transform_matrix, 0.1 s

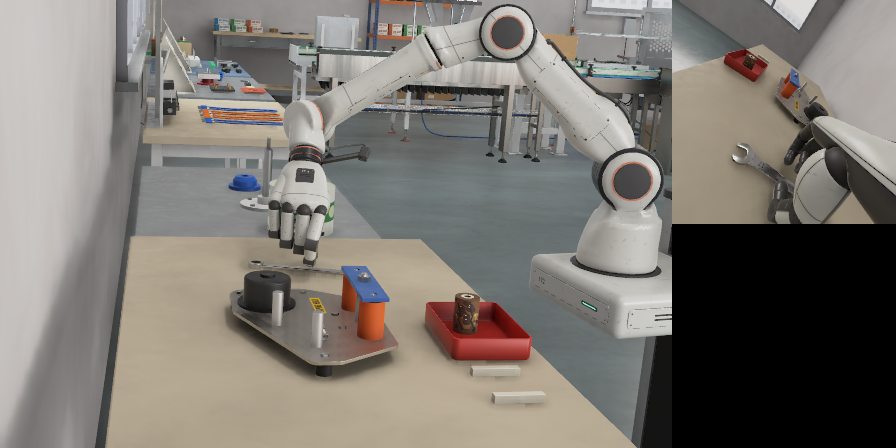R 642 -131 864, 2 7 -100, 36 93 7, 16, tips 24 40 154, 24 93 156, 9 62 105, -14 57 94, -31 56 85. Base. Camera 1187 1467 1347, -34 -91 -23, -94 33 6
matrix: -0.934 0.357 0.024 0.642 0.358 0.932 0.066 -0.131 0.001 0.070 -0.998 0.864; gripper: 0.016; thumb: 0.024 0.040 0.154; index: 0.024 0.093 0.156; middle: 0.009 0.062 0.105; ring: -0.014 0.057 0.094; little: -0.031 0.056 0.085
base: 0.000 0.000 0.000

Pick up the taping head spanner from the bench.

matrix: -0.925 0.379 0.027 0.640 0.380 0.923 0.062 -0.130 -0.001 0.068 -0.998 0.850; index: 0.025 0.093 0.156; little: -0.030 0.056 0.085
